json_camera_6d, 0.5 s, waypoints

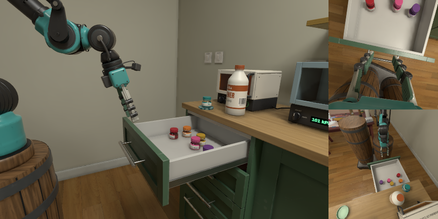R -116 16 631, 27 89 37, 44 23 -87, 57. Camera 349, 1 -97 -25
{"arm": {"position": [-0.116, 0.016, 0.631], "rotation": [0.856, -0.394, 0.335, 0.444, 0.228, -0.867], "gripper": 0.057}}

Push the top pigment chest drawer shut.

{"arm": {"position": [-0.166, 0.100, 0.613], "rotation": [0.867, -0.352, 0.353, 0.444, 0.225, -0.867], "gripper": 0.057}}
